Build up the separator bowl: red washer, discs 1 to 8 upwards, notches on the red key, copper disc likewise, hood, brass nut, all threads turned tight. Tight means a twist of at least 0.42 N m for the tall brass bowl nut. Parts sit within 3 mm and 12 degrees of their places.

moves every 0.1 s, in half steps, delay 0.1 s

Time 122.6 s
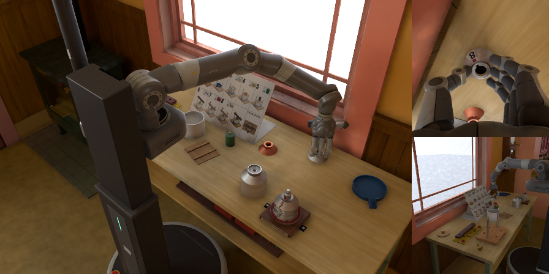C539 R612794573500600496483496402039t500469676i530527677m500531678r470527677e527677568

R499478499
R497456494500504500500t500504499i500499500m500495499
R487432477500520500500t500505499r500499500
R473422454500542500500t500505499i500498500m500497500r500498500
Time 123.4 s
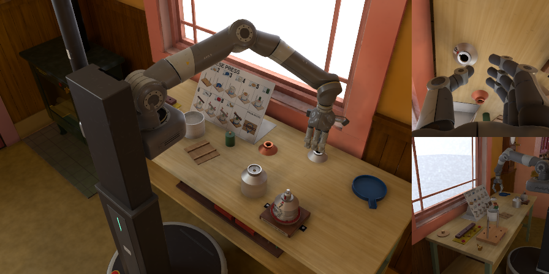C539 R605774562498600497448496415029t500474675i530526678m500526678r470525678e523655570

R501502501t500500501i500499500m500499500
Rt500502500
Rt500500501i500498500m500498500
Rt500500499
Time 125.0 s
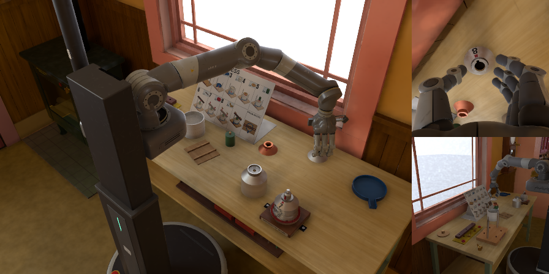C539 R611789573500600496502496400060t500457676i530541678m500541678r470541678e526671569

hold
R500506500t500506500i500494500m500494500r500494500
R501518501t500512500i500488500m500488500r500488500
R501528501t500512500i500488500m500488500r500488500
R501528501t500512500i500488500m500488500r500488500
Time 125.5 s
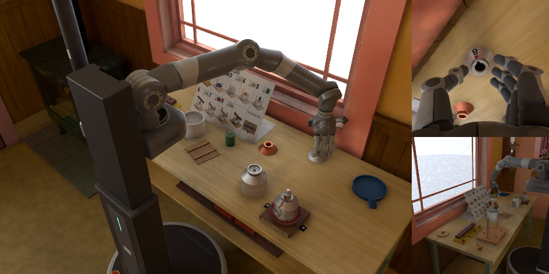C539 R611791573500600496502496400047t500464676i530534678m500534678r470534678e527672569

R501520501t500503500i500498500m500498500r500498500
Rt500505498i500498499m500498499r500498499
R499508499t500508497i500498499m500495498r500498499
Rm500494498
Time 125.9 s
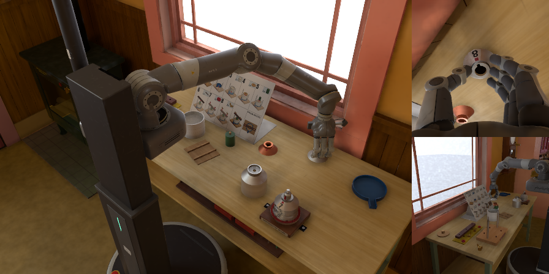C539 R612794573500600496502496400038t500470676i530527678m500531678r470528678e527676568

Ri500497499m500492498r500497499
hold
Rt500506499
hold
R500502500
R500494500
R500474500t500507498i500499500m500490498r500499500
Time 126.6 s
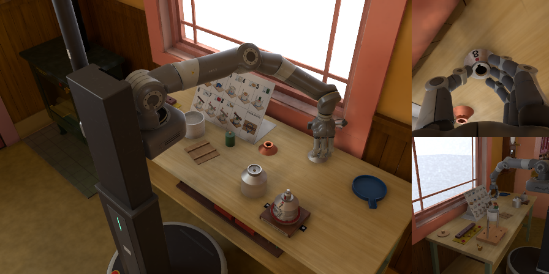C539 R612794573500600496502496400037t500471675i530524677m500531678r470525677e527675568

R496450493500506500500
R483428472500524500500
R469420449500544500500
R460426428500568500500
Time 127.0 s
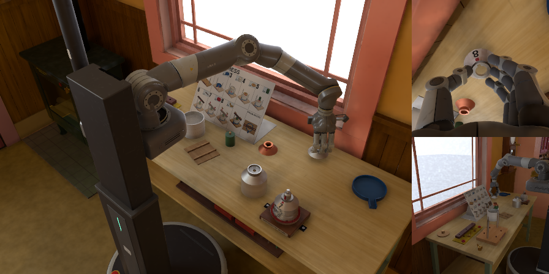C539 R610784570500600496494496400037t500471675i530524677m500531678r470524677e525665570

R451440415499588501500
R448450406499596501500
R446456403500596503500e484432482
R444458402500596503500
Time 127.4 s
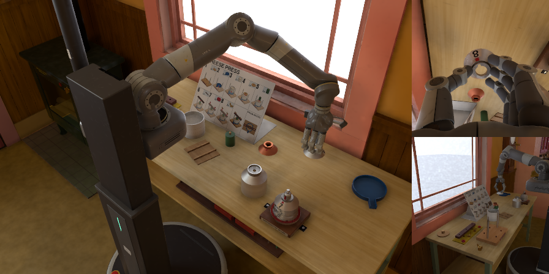C539 R602771556499600497445497416037t500471675i530523677m500531678r470524677e520647571

R443460400500596503500
R444462402499596501500
R444462402499596501500
R444460402500594503500
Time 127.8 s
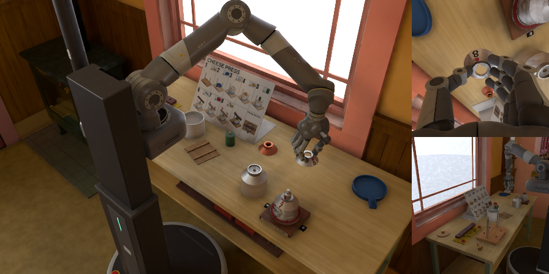C539 R588760532497600500401497484037t500471675i530523677m500531678r470524677e517635566

R446460400500594503500
R446462403499594501500
R446466406499590501500
R450472413499578501500
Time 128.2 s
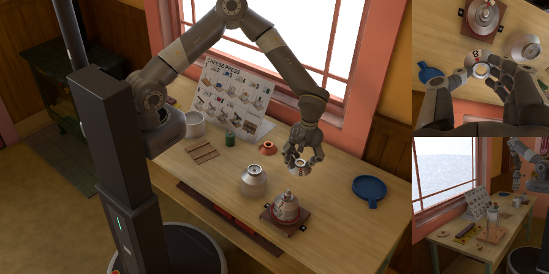C539 R577752513497600502411496545037t500471675i530523677m500531678r470524677e515626561

R455484422501564501500
R462504432501546501500
R467518444499528501500
R481528468499512501500
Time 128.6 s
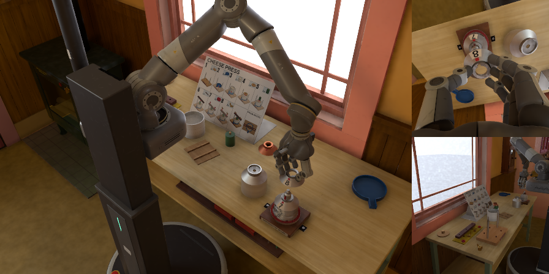C539 R565747493499600504452496587037t500471675i530523677m500531678r470524677e516623554

R492528488499504501500
R499518499
R500506500
hold
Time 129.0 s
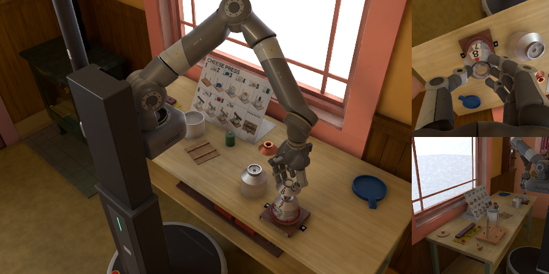C539 R563752488498600504457496590037t500471675i530523677m500531678r470524677e519626551

hold
R500520500
R500538500
R500552500
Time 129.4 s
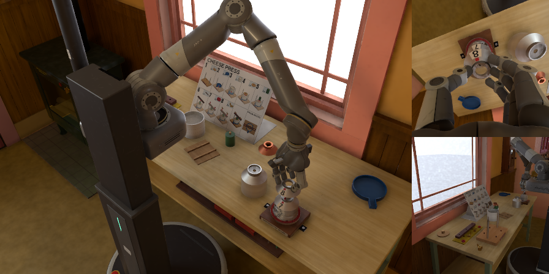C539 R563755488498600504457496590037t500471675i530523677m500531678r470524677e519627551

R499554499
R497548500
R500536500
R500528500
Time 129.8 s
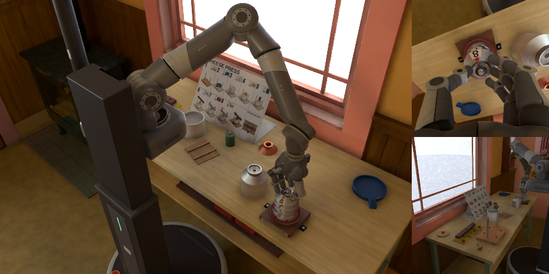C539 R562765488498600503457496590037t500471675i530523677m500531678r470524677e524633550

R500524500
R500514500
hold
hold
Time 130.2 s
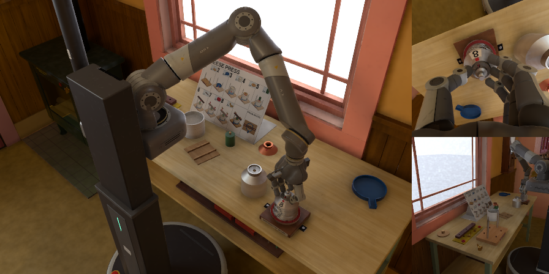C539 R563769488498600503457496590037t500471675i530523677m500531678r470524677e525636549

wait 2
Rt500503499m500494499
R499496501t500500499m500499500
R499480501t500498500i500502500m500501500r500502500
R500460506t500497500i500503500m500503500r500503500
R498440524500494500500t500495500i500507500m500505499r500507500
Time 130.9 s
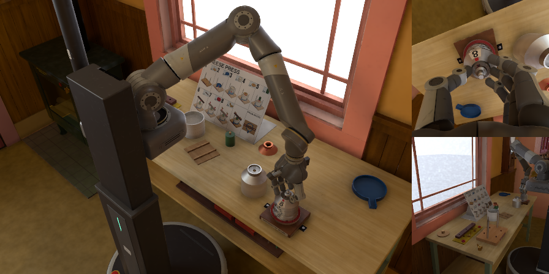C539 R563767488498600504457496590038t500470675i530524677m500531678r470524677e524634550

R497434549500486500500t500488501i500515501m500511500r500514501
R495462583500472500500t500489501i500514501m500508500r500514501
R494496609500458500500m500505500
R494520620499448501500
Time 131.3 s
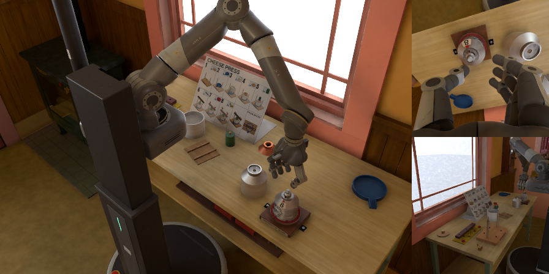C539 R562755496499600503450496587052t500463675i530533677m500538678r470533677e516625557

R494530620500446503500
R493534619501446501500
R494534617501446499500t500499500
R494534617500446500500
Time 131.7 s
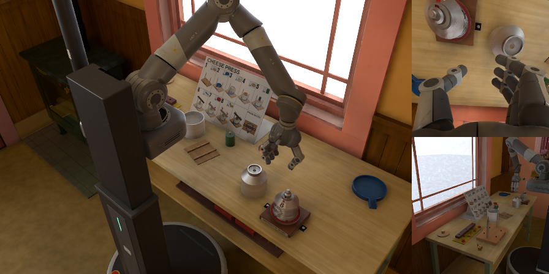C539 R561760525496600502418496557060t500458676i530540678m500541678r470540678e508625570

R493534619500446500500
R493534619500446500500
R494534617501448499500
R494536617503448500500
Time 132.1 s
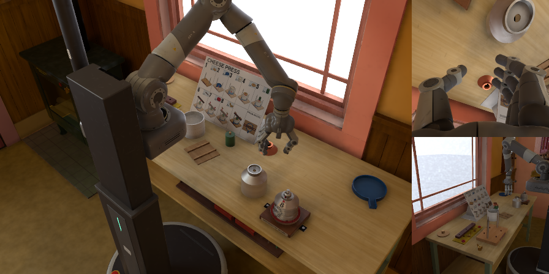C539 R559767551496600500402496519060t500457676i530540678m500541678r470540678e500628582

R494538614501448501500
R495542603500454500500
R495548589501460499500
R496552566501472499500i500501500
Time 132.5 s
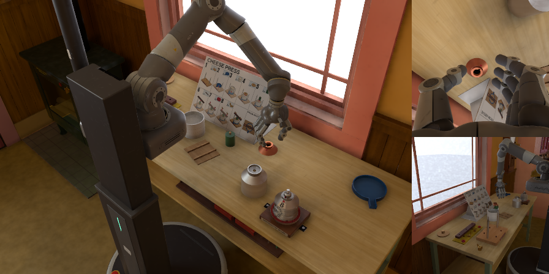C539 R558775576495600499402495480060t500457676i530540678m500541678r470540678e495635591

R498554545501486499500
R499546525501494499500
R500534508
R500518500
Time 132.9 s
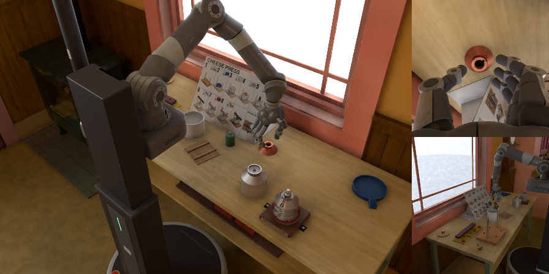C539 R557786587496600498406496466060t500457676i530541678m500541678r470540678e495644596

hold
hold
R501516499t500504500i500496500m500496500r500496500
R503530497t500512500i500489500m500488500r500489500
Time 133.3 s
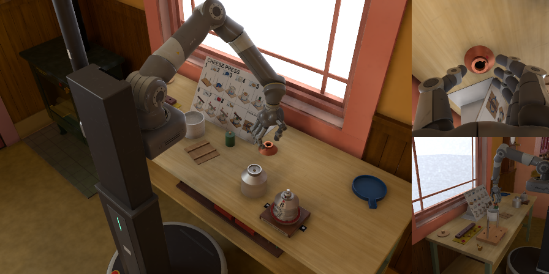C539 R557788587496600499406496466060t500457676i530541678m500541678r470540678e496645596

R503530497t500512500i500489500m500488500r500489500
R501522499t500512500i500489500m500488500r500489500
R499514499t500502499i500500501m500499500r500500501
R500506500t500504499i500499500m500499499r500499500
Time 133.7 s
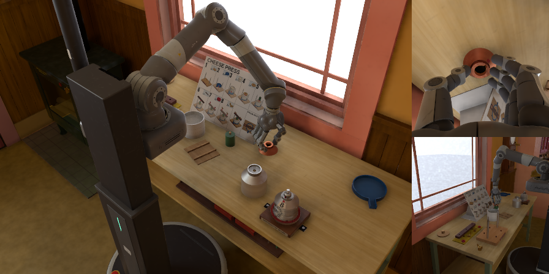C539 R558793587496600499406496466039t500468676i530530678m500530678r470529678e498649596

Rt500507497i500499499m500496498r500499499
Rt500508498i500497499m500494499r500497499
Rm500494499
Rt500507499i500497500m500492499r500497500
hold
R500500500t500507499i500498500m500490499r500498500
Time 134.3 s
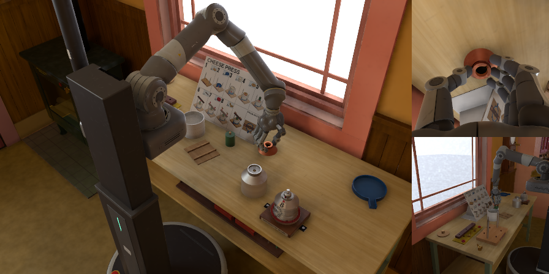C539 R558794587496600499406496466038t500471675i530528677m500532678r470527677e498649596

R500494500t500508498i500498500m500490498r500498500
R500476500m500489498r500498500
R502456493t500508498i500498500
R503432468500504500500
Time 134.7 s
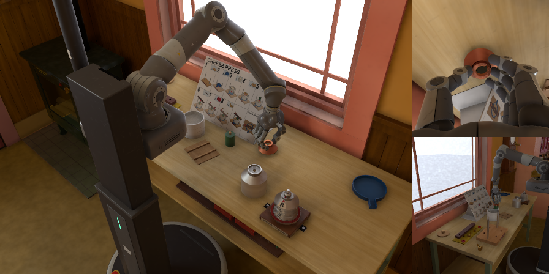C539 R558790587497600499406496466037t500472675i530525677m500532679r470524677e497647596

R504416439500508500500
R503420410500510500500t500508498i500499500m500488497r500499500
R506434391500512503500
R507446381500514503500
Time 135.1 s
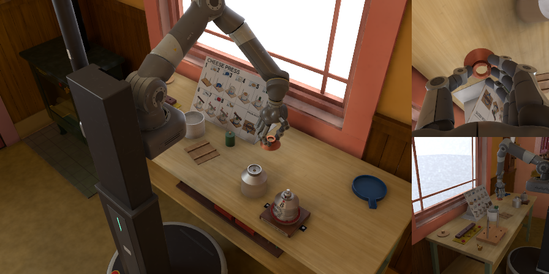C539 R558774575497600499404497471037t500472675i530523677m500532679r470523677e496634590

R509454377499514501500
R508456376499514501500
R506456377500514500500
R506456374500514500500
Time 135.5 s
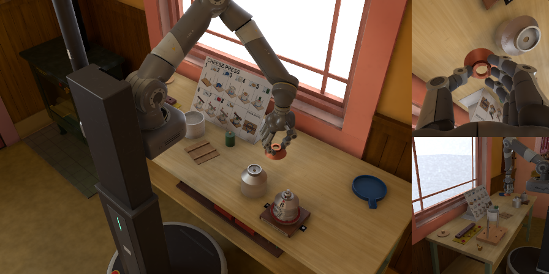C539 R560763548496600500402496481037t500472676i530523677m500532679r470523677e501624578

R508456376499516501500
R506458377499516501500
R508458379500514500500
R506464377500512500500
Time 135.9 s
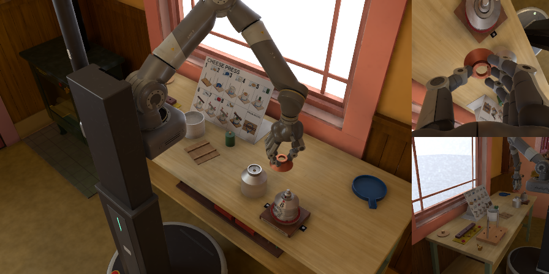C539 R561752517496600500400496494037t500472676i530523677m500532679r470523677e506619566

R506472380499512501500m500487497r500499500
R507492398497510500500
R506512421
R502528455500502500500
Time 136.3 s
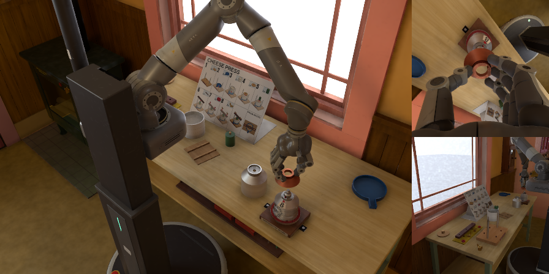C539 R563747495496600500400496502037t500472676i530523677m500532679r470522677e513619553

R501530483
R500520497
hold
hold
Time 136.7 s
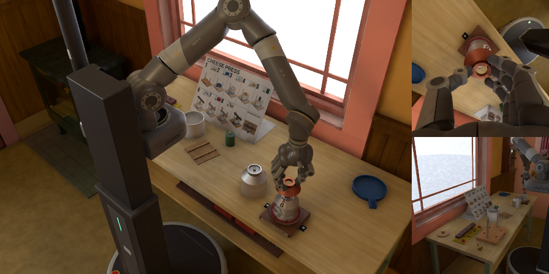C539 R563752489496600501400496503037t500472676i530523677m500532679r470522677e517622549

hold
R501522499500496500500
R501544499500494500500
R501556499500496500500
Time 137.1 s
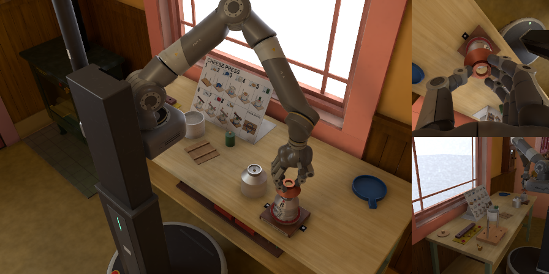C539 R563755489496600501400496501037t500472676i530523677m500532679r470522677e518623548

R501556501499498499500
R500544500499498499500
R500532500
R499518499
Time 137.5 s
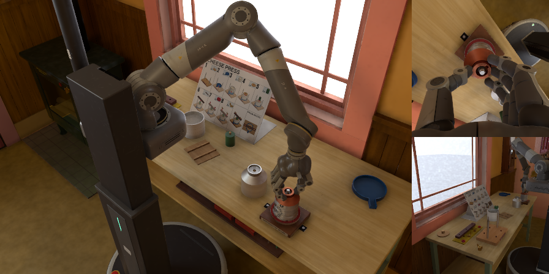C539 R563765489496600500400496499037t500472676i530523677m500532679r470522677e523630547

hold
hold
hold
R500500500t500506499m500490498
R500496500t500502500m500496499
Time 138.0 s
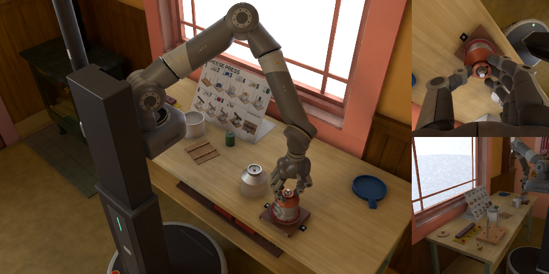C539 R563767489496600500400496499037t500472676i530523677m500532679r470522677e524631547

R500480500t500499500i500501500m500501500r500501500
R497460503t500498500i500503500m500502500r500503500
R487438518t500497499i500504500m500503500r500504500
R472430537t500496500i500505500m500504500r500505500
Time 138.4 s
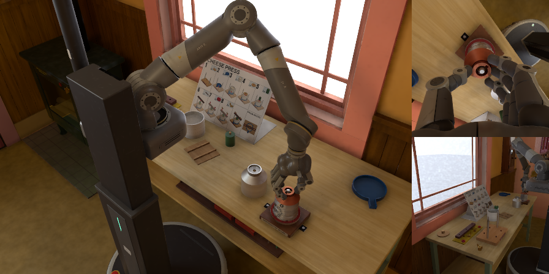C539 R563762489496600500400496499040t500470676i530524677m500533679r470523677e521628548

R451456565t500488500i500514501m500511500r500515501
R436492587t500481500i500521501m500517499r500523501
R431514596t500475500i500527501m500523499r500528501
R430520598t500472500i500529500m500526499r500529500
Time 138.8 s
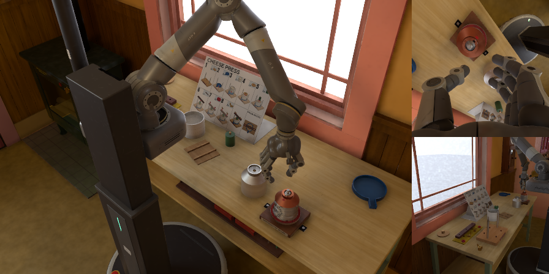C539 R554752502497600500400497499059t500461676i530536678m500543679r470536678e509616557

R433526589t500472500i500528500m500525500r500528500
R440534580501500499500t500477500i500523500m500520500r500525500
R460546556t500483499i500516499r500516499
R473556533500500497500t500487499
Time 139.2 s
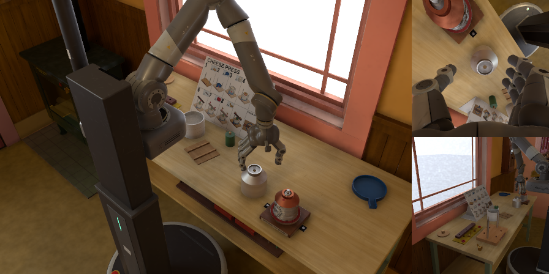C539 R539757522498600500400498499120t500430677i530570679m500573679r470571679e499612566

R488550514500500497500m500502499
R497534503t500496500
R500518500501500499500t500499500
hold
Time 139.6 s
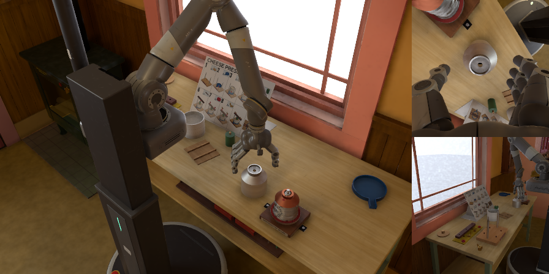C539 R536766526499600500400499499135t500419676i530578678m500578678r470578678e502616568

hold
hold
R499524499t500505500i500495500m500495500r500495500
R499548499t500513500i500487500m500487500r500487500
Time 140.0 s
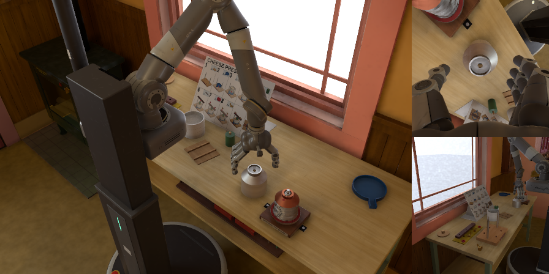C539 R536768527500600500400500499136t500419676i530578678m500578678r470579678e502616567

R501564499i500487500m500487500r500487500
R501566499t500509500i500487500m500487500r500487500
R500554500t500505500i500487500m500487500r500487500
R497536500t500505500i500488500m500488500r500488500e515524505
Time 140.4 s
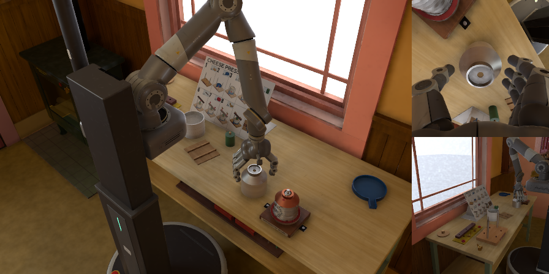C539 R536780526499600500400499499111t500430676i530565678m500565678r470565678e511625566

R500518500t500506500i500494500m500494500r500494500e504512507
Rt500509499i500496500m500502500r500496500e499498501
Rt500504500i500497500m500496500r500497500
Rt500510501i500493500m500490500r500493500
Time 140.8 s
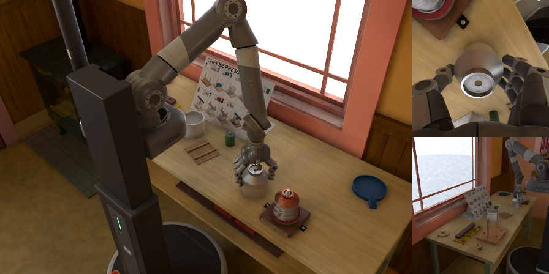C539 R536784526500600500400500499100t500434676i530555678m500558678r470555678e514629567

Rt500515501i500491500m500484500r500491500
hold
Rt500522499i500487499m500479499r500487499
R500502500
R500498500
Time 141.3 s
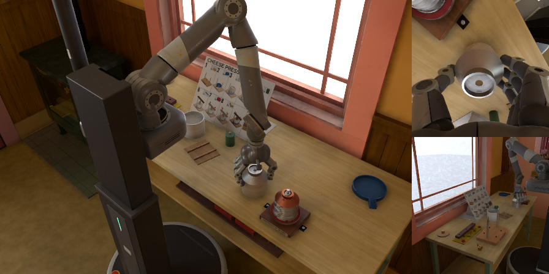C539 R536784526500600500400500499097t500437676i530549678m500557678r470549678e514629567

R500480500t500521499i500490499r500490499
R499456499t500520499i500491499m500481499r500491499
R502426496t500519500m500482499
R506400489t500518500i500492499m500483499r500492499
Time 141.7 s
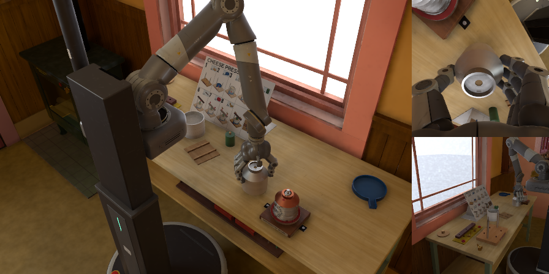C539 R536780526500600500400500499097t500436676i530549678m500556678r470549678e511625567

R516390477t500517500
R527394461
R540410441r500493499
R552424424i500493499
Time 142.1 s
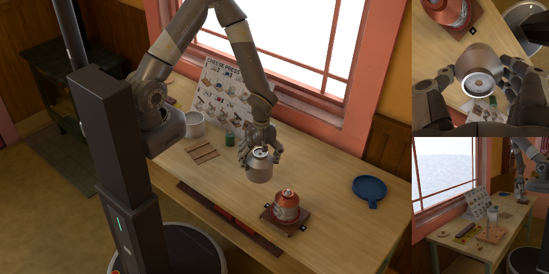C539 R540755520500600500400500499097t500436676i530549678m500556678r470549678e499611565

R560436415
R561442413
R558446416499498499500
R554456423
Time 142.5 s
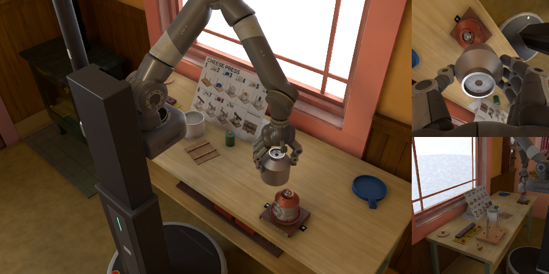C539 R553741502499600500400499499097t500436676i530549678m500556678r470549678e501609557

R545486437
R533516453
R518528475
R505524493
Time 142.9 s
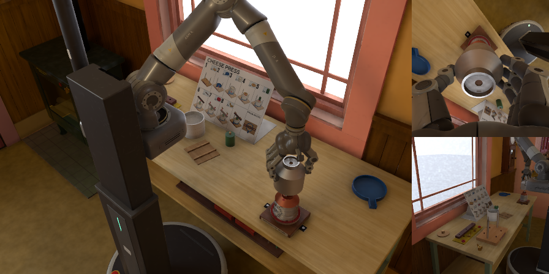C539 R562740489499600500400499498097t500436676i530549678m500556678r470549678e509613549

R499514501
Rt500516500m500484499
hold
hold
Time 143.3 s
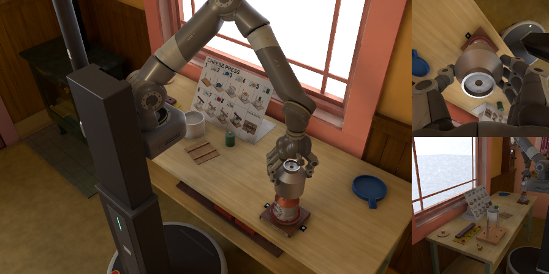C539 R562743489500600500400500498097t500436676i530549678m500556678r470549678e512615549

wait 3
R499496501
hold
R499498501
hold
